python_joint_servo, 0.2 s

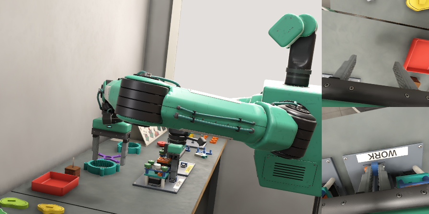R joints 74 36 -85 126 -104 94 -91, 420 -100 29, 0 0 -100, -1 100 0, 13. L joints 102 38 -101 103 98 -84 -26, 578 162 129, 0 0 -100, 100 0 0, 80. Torso joints 555. Base. Camera 155 1282 493, 24 -96 -15, -96 -25 10
right.servo_j([1.290, 0.629, -1.491, 2.206, -1.807, 1.634, -1.594])
right.gripper.move(0.013)
left.servo_j([1.773, 0.669, -1.764, 1.800, 1.702, -1.468, -0.461])
left.gripper.move(0.080)
torso.move(0.555)
base.move(0.000, 0.000, 0.000)

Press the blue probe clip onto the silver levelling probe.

right.servo_j([1.290, 0.630, -1.490, 2.205, -1.805, 1.633, -1.596])
right.gripper.move(0.028)
